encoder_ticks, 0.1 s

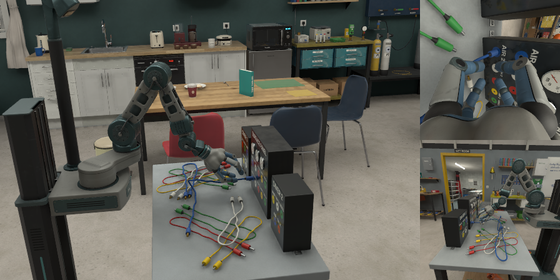R joints -49 61 27 140 -12 -36 29, 618 90 100, 77 1 -64, 46 -70 54, 37, tips 0 -28 157, 28 0 157, 0 28 157, -28 0 158. Torso joints 589. Base. Camera 348 -1524 862, 9 93 -35, 99 -11 -3
1492,2743,2359,3638,1908,1639,2381,37,0,-28,157,28,0,157,0,28,157,-28,0,158,589,0,0,2048

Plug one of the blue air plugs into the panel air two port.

1464,2757,2383,3616,1921,1635,2398,37,0,-29,158,28,0,158,0,28,157,-28,0,157,589,0,0,2048
